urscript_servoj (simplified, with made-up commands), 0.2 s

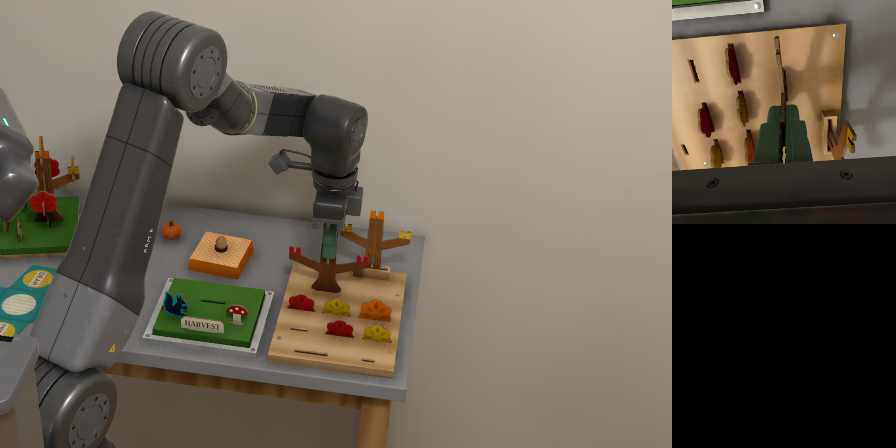R joints 24 42 74 0 64 -113, 541 -283 85, 0 0 -100, 100 -1 0, 3. Torso joints 394. Base. Camera -857 -395 1102, 82 6 -57, 12 -99 6
servoj([0.4135, 0.7347, 1.2920, -0.0038, 1.1108, -1.9676])
rq_move(249)
set_torso([0.394])
set_base([0.000, 0.000, 0.0000])

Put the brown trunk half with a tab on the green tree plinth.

servoj([0.4133, 0.7303, 1.2884, -0.0038, 1.1187, -1.9675])
rq_move(254)
set_base([0.000, 0.000, 0.0001])
